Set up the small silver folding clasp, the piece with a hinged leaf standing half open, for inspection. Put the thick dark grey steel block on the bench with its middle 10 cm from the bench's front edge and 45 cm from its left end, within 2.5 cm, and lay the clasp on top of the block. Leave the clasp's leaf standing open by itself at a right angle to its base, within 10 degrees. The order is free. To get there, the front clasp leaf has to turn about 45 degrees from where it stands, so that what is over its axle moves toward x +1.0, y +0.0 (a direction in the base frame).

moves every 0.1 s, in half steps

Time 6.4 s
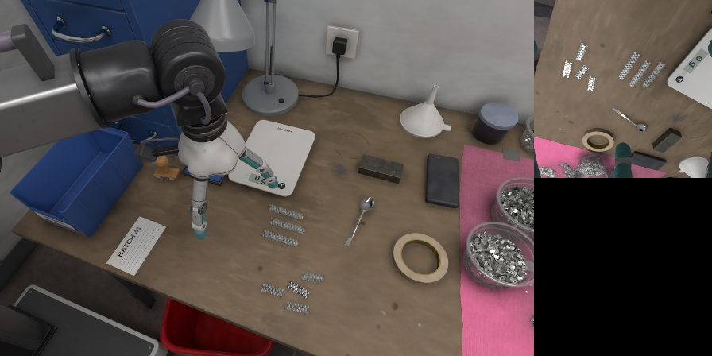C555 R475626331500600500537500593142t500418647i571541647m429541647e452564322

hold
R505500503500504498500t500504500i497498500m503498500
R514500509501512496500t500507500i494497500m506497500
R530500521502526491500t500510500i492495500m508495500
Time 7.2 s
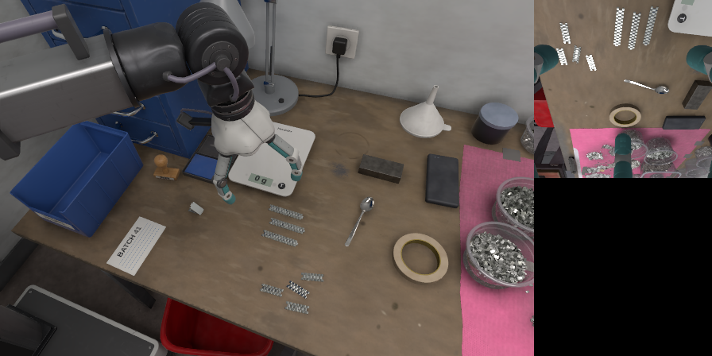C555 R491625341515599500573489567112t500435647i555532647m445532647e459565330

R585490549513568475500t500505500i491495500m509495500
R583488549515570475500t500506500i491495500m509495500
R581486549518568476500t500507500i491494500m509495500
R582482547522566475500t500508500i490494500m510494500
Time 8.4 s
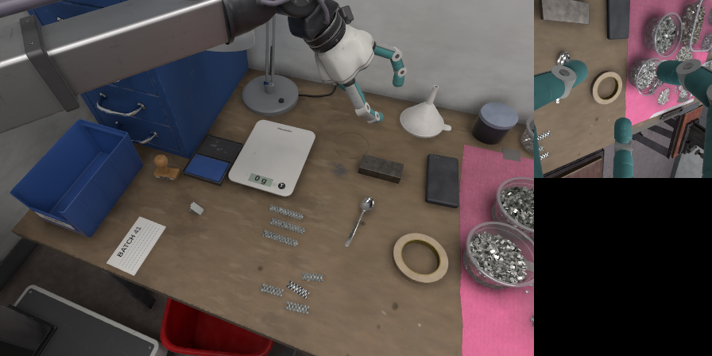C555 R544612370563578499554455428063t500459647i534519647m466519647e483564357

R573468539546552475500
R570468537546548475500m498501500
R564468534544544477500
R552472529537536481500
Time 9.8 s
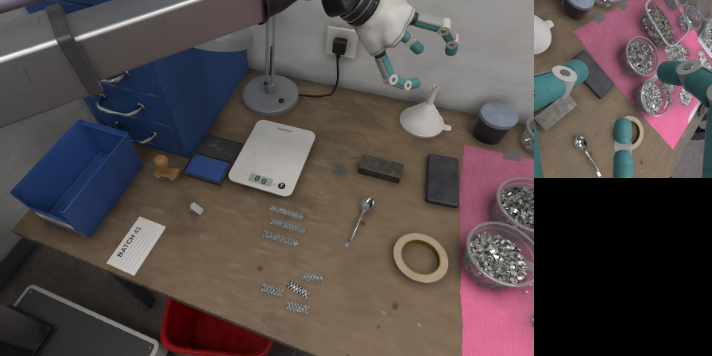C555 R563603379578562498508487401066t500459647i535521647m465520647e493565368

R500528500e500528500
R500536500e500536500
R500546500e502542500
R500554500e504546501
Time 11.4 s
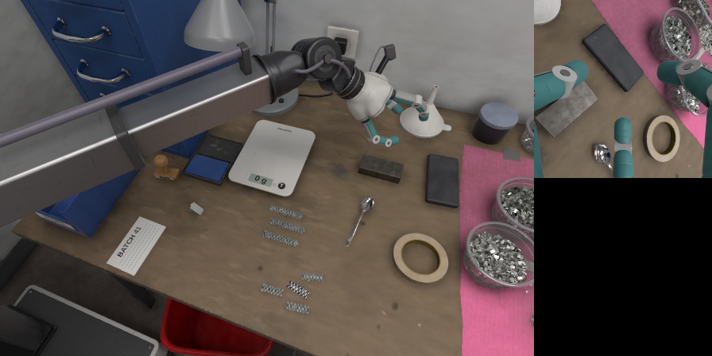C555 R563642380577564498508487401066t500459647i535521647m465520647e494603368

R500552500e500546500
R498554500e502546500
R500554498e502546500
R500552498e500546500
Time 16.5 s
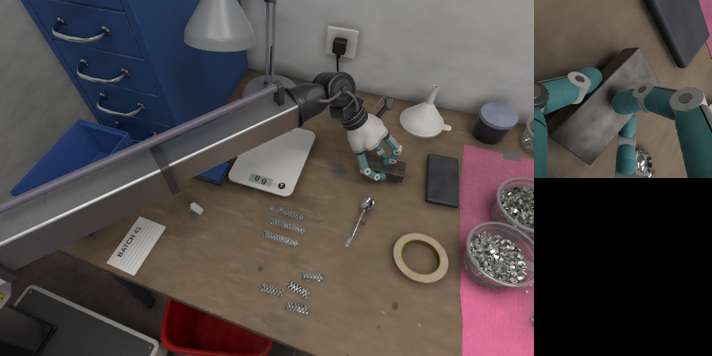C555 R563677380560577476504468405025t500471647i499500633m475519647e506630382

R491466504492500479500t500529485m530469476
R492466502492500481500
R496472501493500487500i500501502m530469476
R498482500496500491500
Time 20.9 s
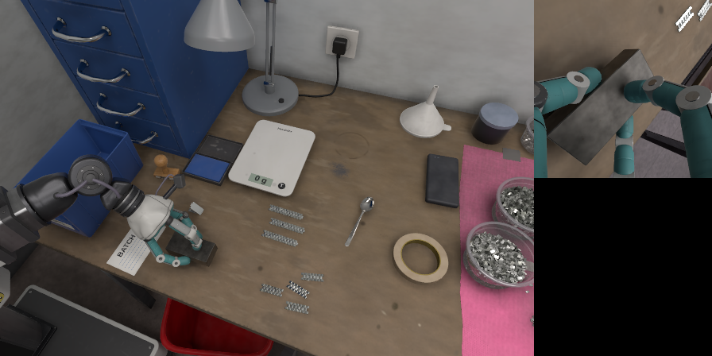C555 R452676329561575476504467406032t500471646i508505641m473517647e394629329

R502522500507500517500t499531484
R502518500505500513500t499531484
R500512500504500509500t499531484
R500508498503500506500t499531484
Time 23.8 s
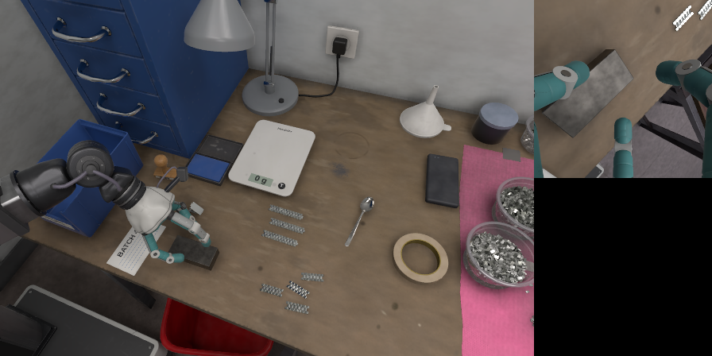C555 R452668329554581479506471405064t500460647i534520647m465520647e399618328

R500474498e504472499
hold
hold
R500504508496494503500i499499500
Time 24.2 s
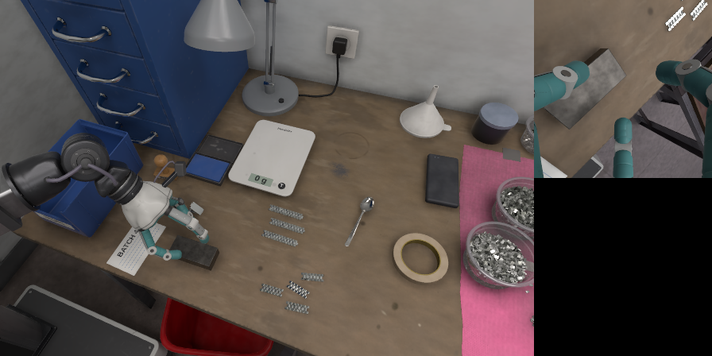C555 R452664329553582479507471404064t500460647i534520647m465520647e399614327

R497504517493484507500t500504500i496498500m504498500
R496508531488472512500t500505500i495497500m504497500
R494510542485460515500t500505500m504497500
R494514554479448520500t500503499i495497499m504497499
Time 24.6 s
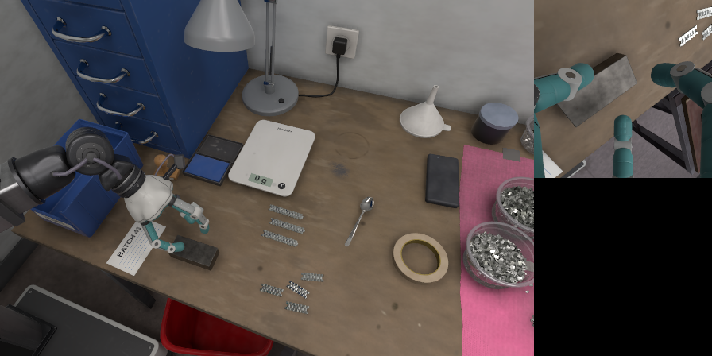C555 R452666333551584481522466409057t500464647i531518647m468518647e401614331

R491514561478440523500t500509498i488493497m512494497
R493514567478436523500t500501500i498499500m502499500
R492514565479436520500i503502501m498501501
R493512558481442518500
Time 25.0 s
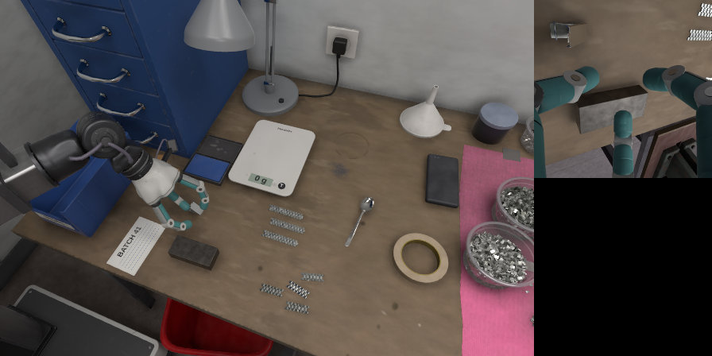C555 R450669348543589489567460438046t500468646i525515646m473515646e404614339

R493510548485450515500
R494508534490462510500i502501500m499501500
R496504523495476507500
R498502511499488504500
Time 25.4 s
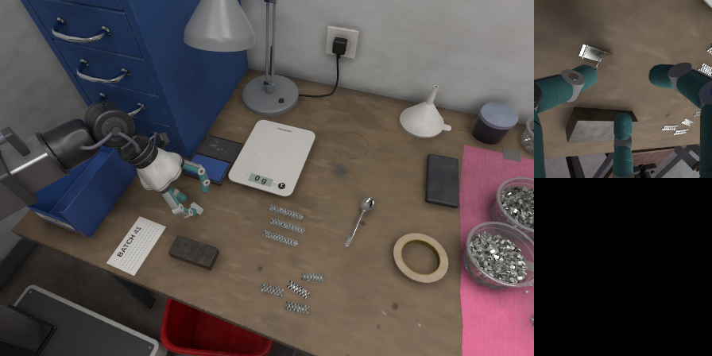C555 R448671356539592493585462463051t500467646i529517647m471517647e406614344

hold
R500500500500500500500
R500500500
R500502500
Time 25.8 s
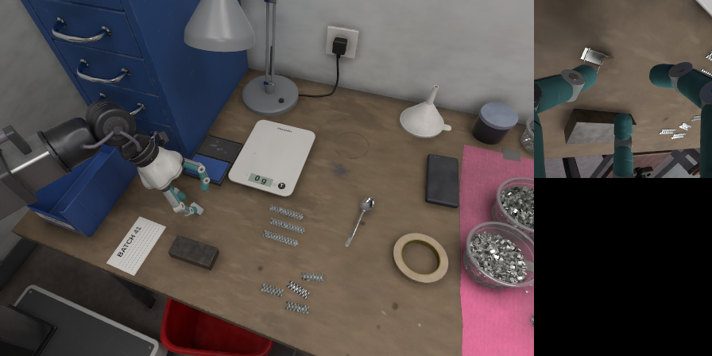C555 R448671357538592494586463465052t500467646i529517647m471517647e406614345

R500510498e500512500
R500526500e500526500
R500540500e502540500
R500544500e500544500
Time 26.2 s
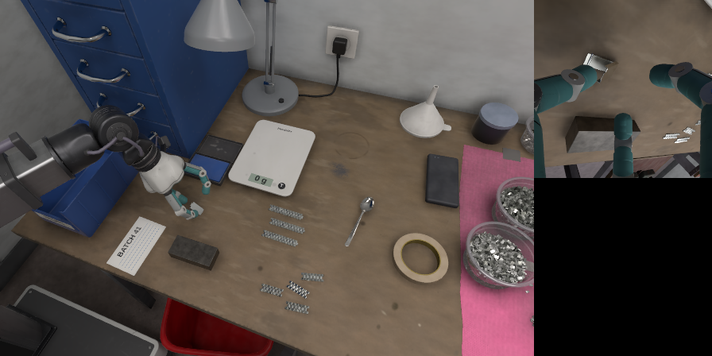C555 R448676357538592494586463465052t500467646i529517647m471517647e406619344

R500536500e500536500
R500520500e500520500
hold
hold
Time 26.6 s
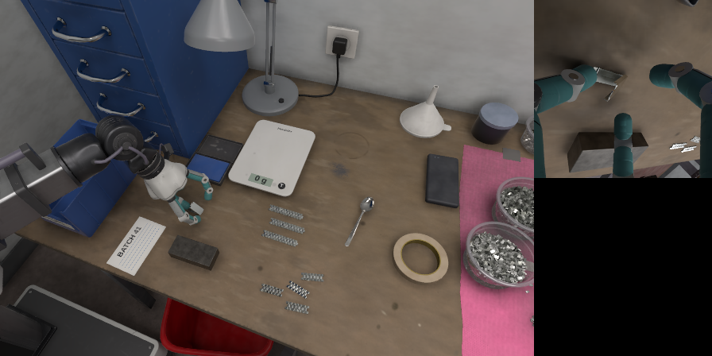C555 R448681357538592494586462465052t500467646i529517647m471517647e406624344

R502498500500498500500i499499500m501500500
R504500497500496500500t500504500i496498500m504498500
R502500498i495497500
Rt500504500m504497500
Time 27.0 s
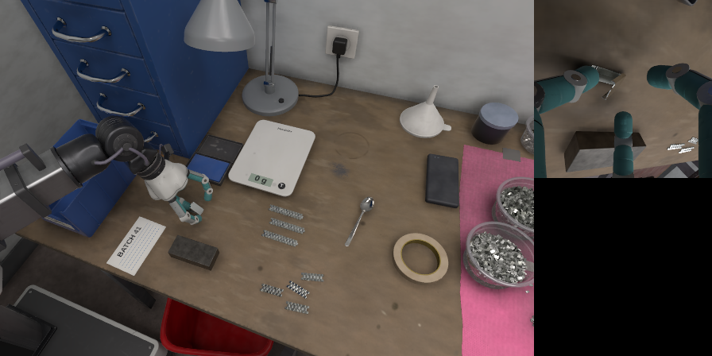C555 R449680356538592495586463466046t500469646i527515647m473516647e407624344

Rt500504500i495497500m504497500
Rt500504500i495497500m504497500
Rt500504500i495497500m504498500
Rt500504500i495497500m504498500
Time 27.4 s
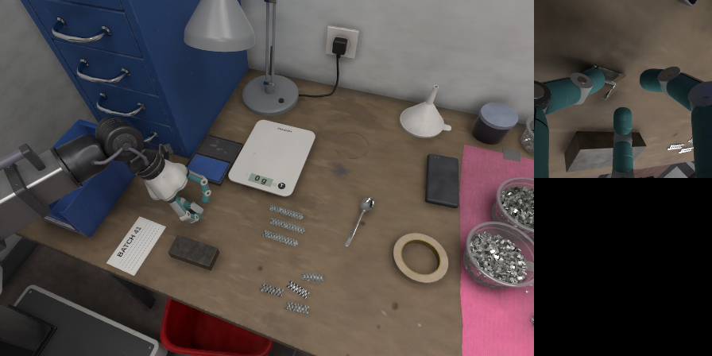C555 R449680356538592495586463466035t500474646i521512647m478513647e407624344

Rt500504500i495497500m504498500
Rt500504500i495497500m504498500
Rt500504500i495497500m504498500
Rt500504500i495497500m504498500
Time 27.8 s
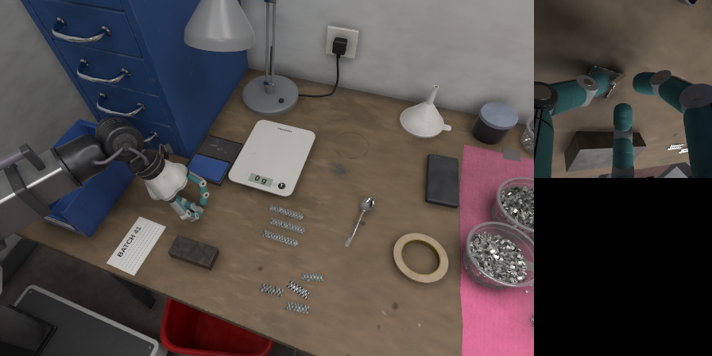C555 R449680356538592495586463466024t500479646i515509647m482510647e407624344

Rt500504500i495497500m504497500
Rt500504500i495497500m504497500
Rt500504500i495497499m504497500
Rt500504500i495497499m505498500
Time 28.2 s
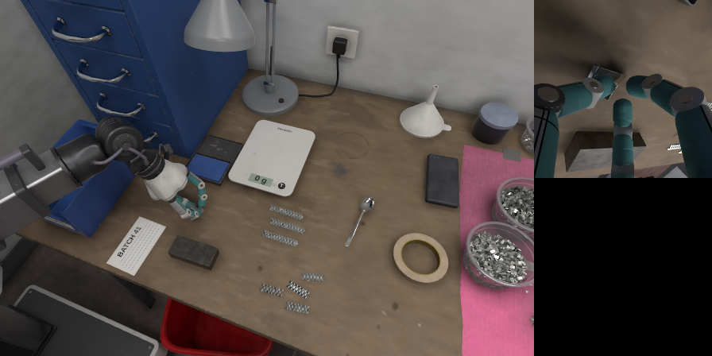C555 R449680356538592495586463466012t500484646i510505647m487507647e407624344

Rt500504500i495497500m505498500
Rt500504500i496498500m505497500
Rt500504500i496498500m505497500
Rt500501500i499500500m505497500
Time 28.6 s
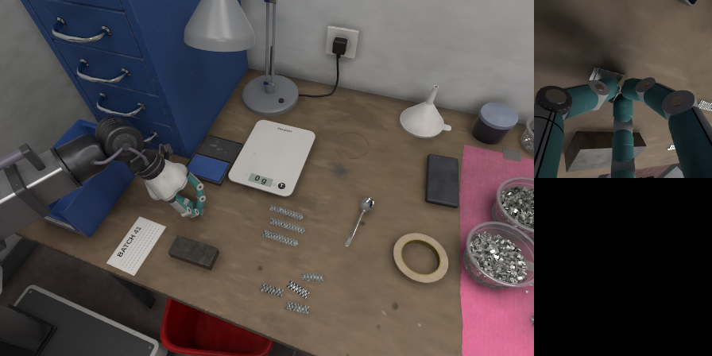C555 R449680356538592495586463466004t500488647i506503647m491505647e407624344

Rt500501499i497498498m503498498
Rt500505497i493496495m507496495
Rt500508496i488494493m510494493
Rt500509496i488493493m511494493
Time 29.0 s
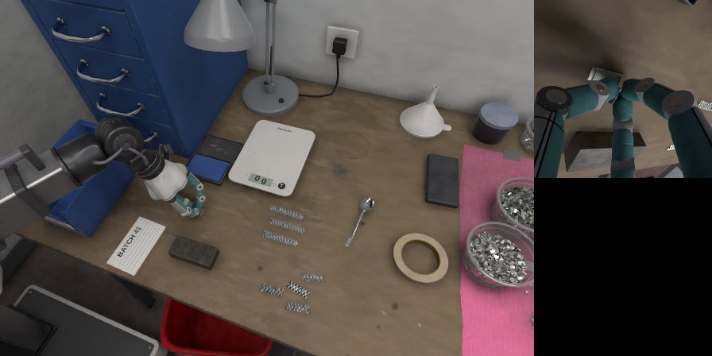C555 R449680356538592495586462466000t500489646i505503647m493504646e407624344

hold
hold
hold
R500496500
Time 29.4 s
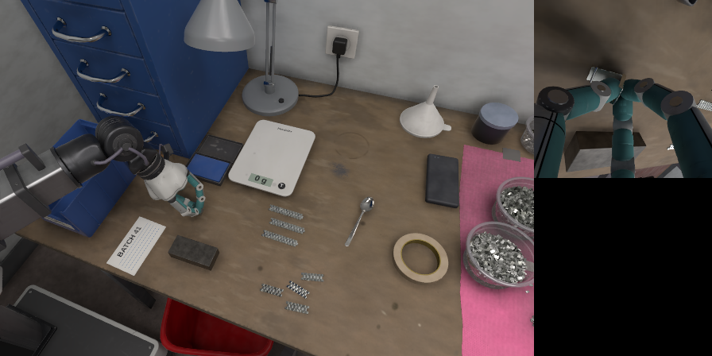C555 R449680356538592495586462466000t500490646i505503647m493504646e406624344

R500484500e500484502
R500466500e500468502
R500450500e498456500
R500442500e494452501
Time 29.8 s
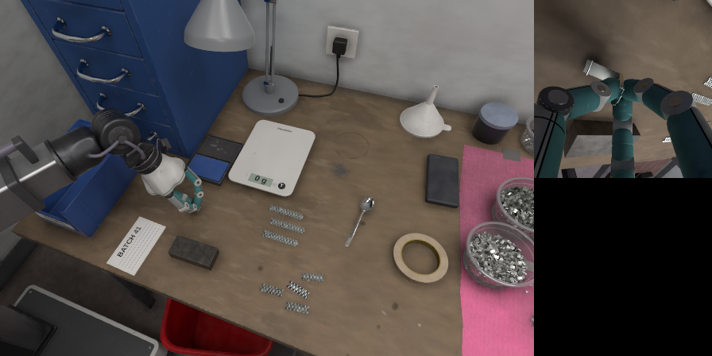C555 R449674357538592495586462466000t500490646i505502647m493503646e406618344

R500440500e494454501
R500442500e496454501
R500452500e504454499
R500468500e508464500
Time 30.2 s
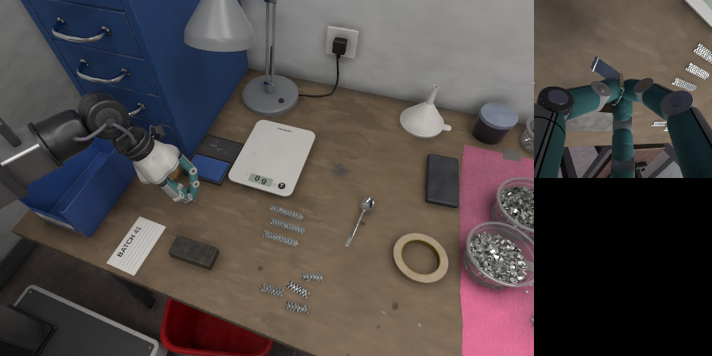C555 R449665357540592494586461466000t500490646i505502647m493503646e406608344

hold
hold
hold
R502502491500500502500
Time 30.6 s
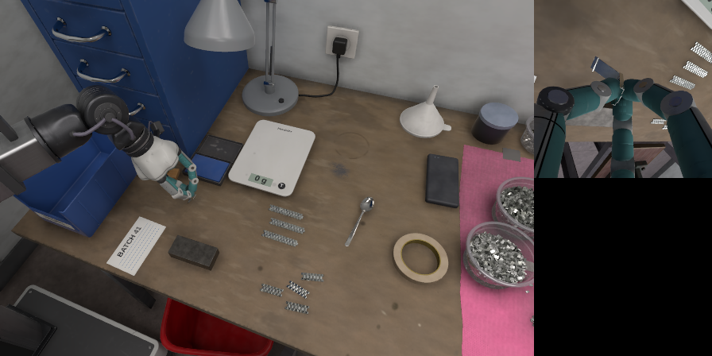C555 R449663357538592495586463466000t500490646i505502647m493503646e407606344

R504504481503500506500
R508508466504502511500
R511512453507502517500
R515514442510502520500
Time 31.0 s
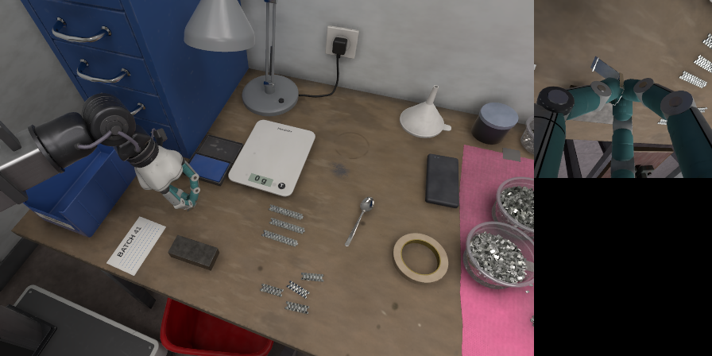C555 R450664350531595497589470464000t500490646i505502647m493503646e411606337

R517512431511504524500
R518510427511504526500
R518508427511504526500
R516506436509504523500
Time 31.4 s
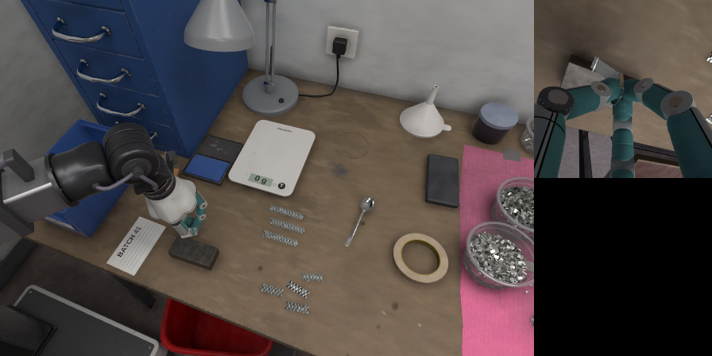C555 R453667336513599505591490460000t500490646i505502647m493503646e423606322

R512502447506504519500
R509502464505502513500
R507500474503502507500
R504500487501500504500
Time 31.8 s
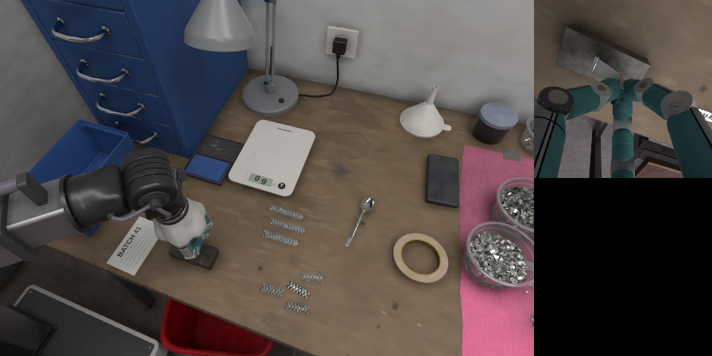C555 R455667327503600509591501458000t500490646i505502647m493503646e430606313

hold
hold
hold
hold
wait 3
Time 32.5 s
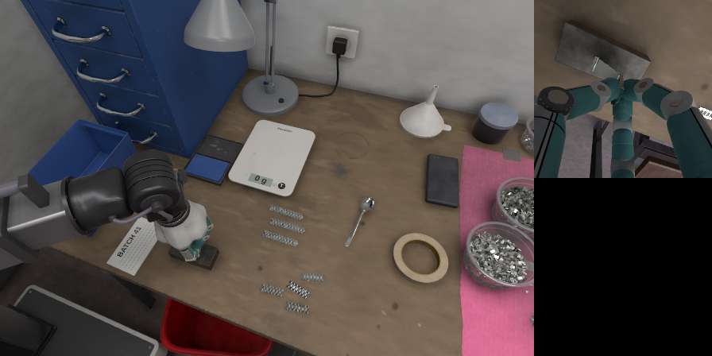C555 R455667327502600509591502459000t500490646i505502647m493503646e431606313

R500504502
R500516502e500516500
R500530500e500530500
R500534498e500534498
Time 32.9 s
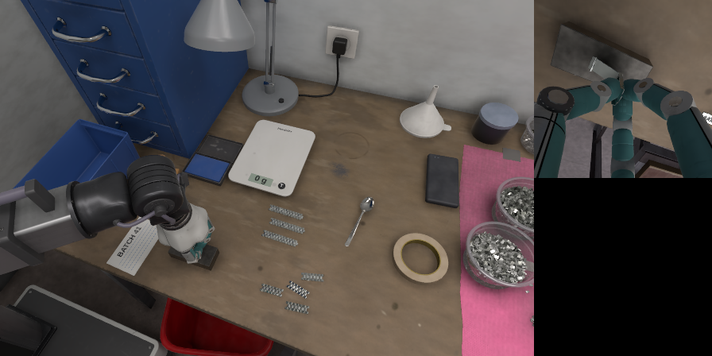C555 R455671327502600509591502459000t500490646i505502647m493503646e431609313

R500526500e500526498
hold
hold
hold
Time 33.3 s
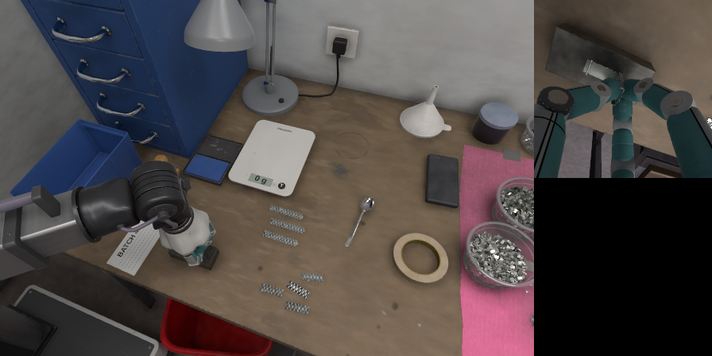C555 R455673327502600509591502459000t500490646i505502647m493503646e431612313

hold
Rt500506497i490495494m509495494
Rt500502499i496498498m504498498
Rt500499500i501500500m499500500
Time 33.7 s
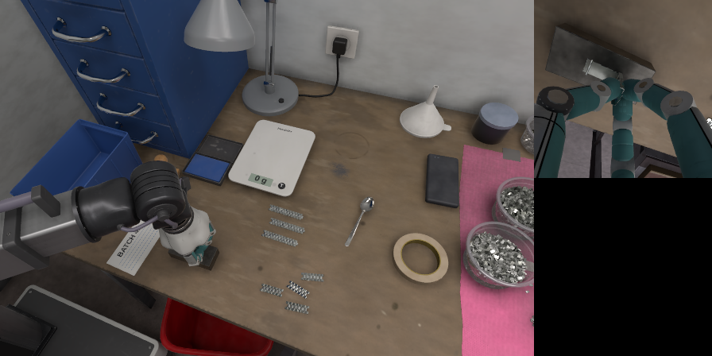C555 R455673327502600509591502459000t500489646i505503647m493504647e431612313

hold
Ri501500500m499500500
Rt500499500i501500500m499500500
Rt500498500i502501500m498501500
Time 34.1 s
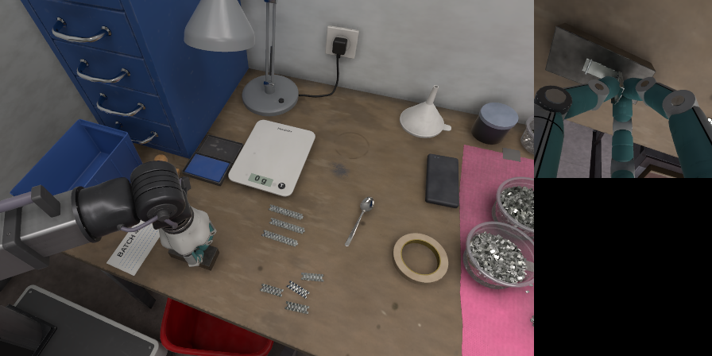C555 R455673327502600509591502459004t500488646i507503647m491504647e431612313

Rt500494499i507504499m495503499
Rt500490500i511507500m492505500
Rt500490500i511507500m491506500
Rt500495501
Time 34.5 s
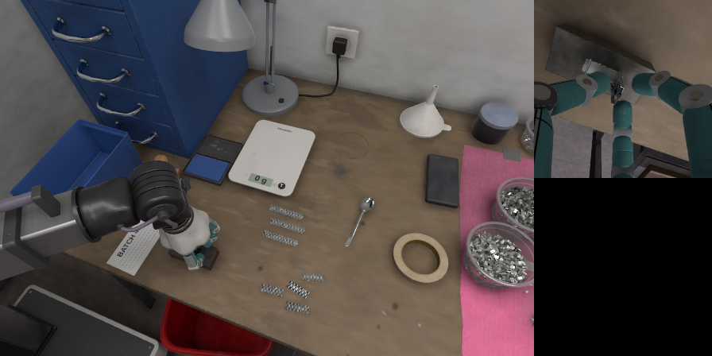C555 R455673327502600509591502459022t500479646i515509647m484509647e431612313

hold
Rt500501500
Rt500501500
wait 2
R500498500
R500488500e500488498
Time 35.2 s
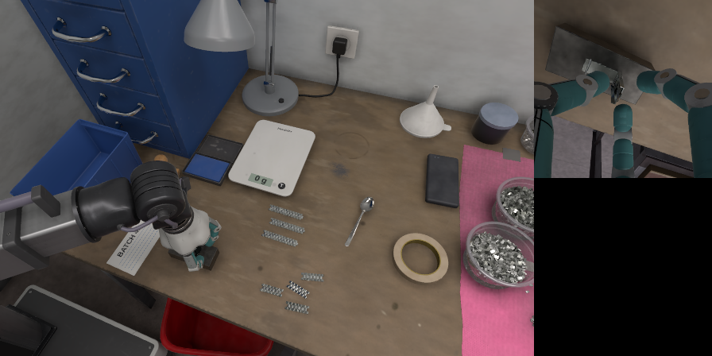C555 R455673327502600509591502459028t500478647i519511647m481511647e431612313

R500472498e500472498
R500454498e500460498
R500444500e500454498
R500440500e500454498
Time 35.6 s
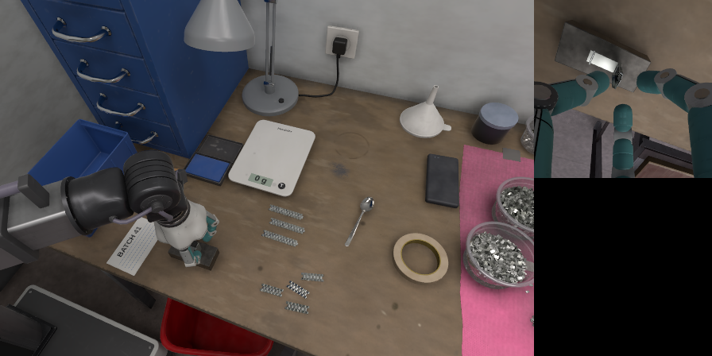C555 R455666327502600509591502459028t500478647i519511647m481511647e431605313

R500440500e500454498
R500440500e500454498
R500440500e500454500
R500444500e500454500
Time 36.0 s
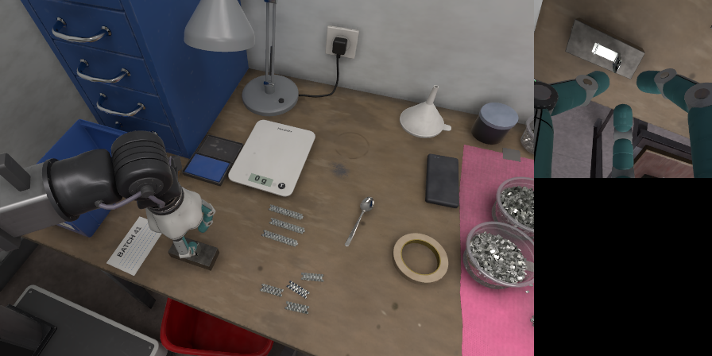C555 R455656327502600509591502459028t500478647i519511647m481511647e431594313

R500454500e500454502
R500472500e500472502
hold
hold
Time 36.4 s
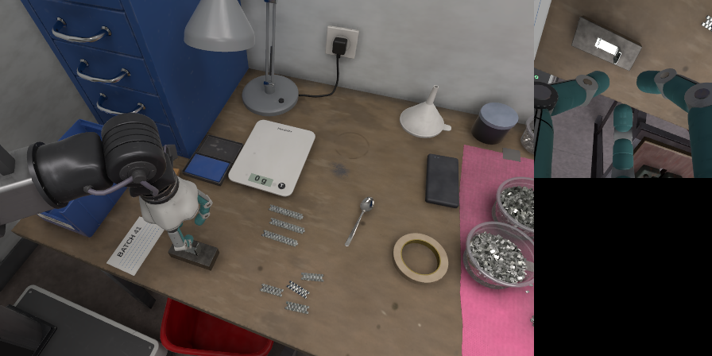C555 R455650327502600509591502459028t500478647i519511647m481511647e431588313

hold
hold
hold
hold
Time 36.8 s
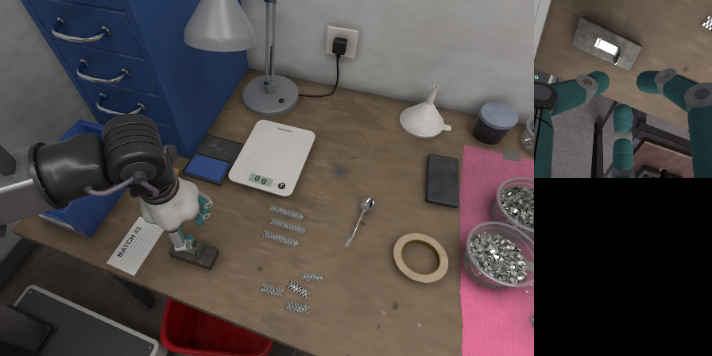C555 R455650327502600509591502459028t500478647i519511647m481511647e431589313

hold
hold
hold
hold
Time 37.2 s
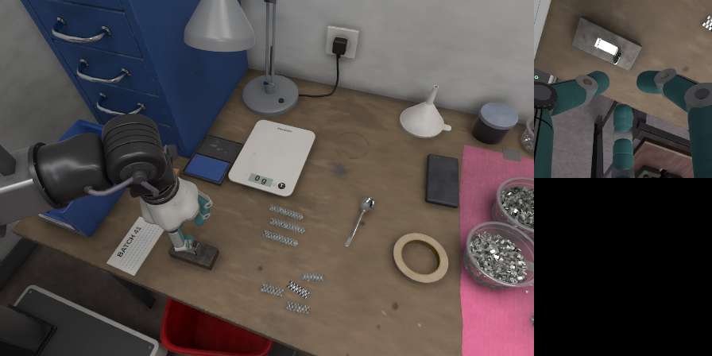C555 R455650327502600509591502459028t500478647i519511647m481511647e431588313

done
